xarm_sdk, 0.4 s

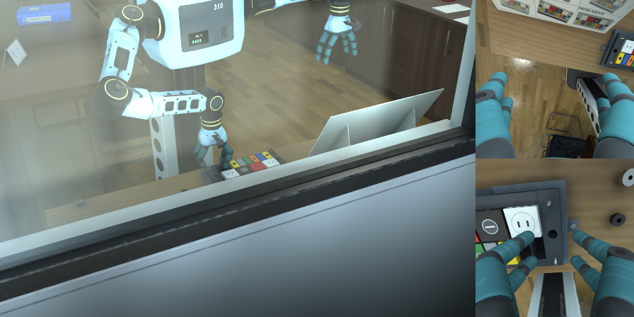R 278 -106 76, 0 0 -100, -26 -96 0, 46, tips 19 -32 131, 19 29 131, -19 29 131, -19 -32 131. L 322 362 337, 0 0 -100, 0 -100 0, 112, tips 19 66 131, 19 -66 131, -19 -66 131, -19 66 131. Base. Camera 1537 -896 966, -71 49 -51, 59 81 -3
right.set_servo_cartesian([277.9, -105.5, 76.1, -179.8, -0.1, -15.2])
right.set_gripper_position(346)
right.move_thumb(18.9, -32.3, 131.5)
right.move_index(18.6, 29.4, 131.0)
right.move_middle(-18.6, 29.4, 131.1)
right.move_ring(-18.6, -31.7, 131.3)
left.set_servo_cartesian([321.8, 361.6, 337.2, 179.8, 0.0, -0.1])
left.set_gripper_position(850)
left.move_thumb(18.6, 66.1, 131.0)
left.move_index(18.6, -66.1, 131.1)
left.move_middle(-18.6, -66.1, 131.0)
left.move_ring(-18.6, 66.1, 131.0)
base.move(0.0, 0.0, 0.0)

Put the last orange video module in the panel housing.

right.set_servo_cartesian([293.2, -246.3, 73.4, -180.1, -0.2, -32.1])
right.set_gripper_position(331)
right.move_thumb(18.9, -29.7, 130.9)
right.move_index(18.6, 30.2, 131.0)
right.move_middle(-18.6, 29.7, 131.1)
right.move_ring(-18.6, -30.2, 131.0)
left.set_servo_cartesian([321.9, 360.1, 337.4, 179.9, 0.0, -0.1])
